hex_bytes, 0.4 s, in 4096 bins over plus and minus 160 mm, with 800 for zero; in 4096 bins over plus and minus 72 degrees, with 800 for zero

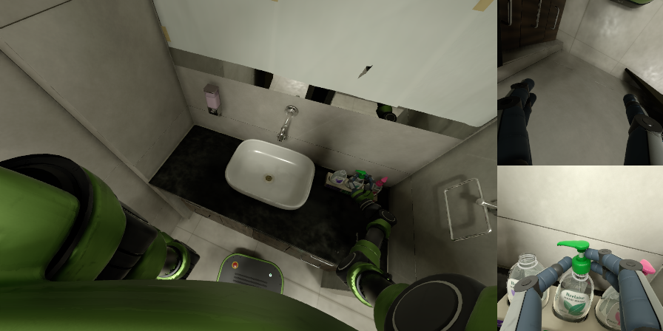R 564 802 430, 32 7 94, 91 -30 -29, 20, tips 0 -19 145, 12 15 145, -12 21 146. L -551 833 172, -17 98 11, -5 10 -99, 126, tips 0 75 145, 12 -74 147, -12 -74 146. Base. Camera 955, 0 85 52, 100 0 0

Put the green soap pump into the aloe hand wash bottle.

7D68267FF80E8018B4F4B800800800800800800800800800800800800800800800000800800800800800800800800800800800800
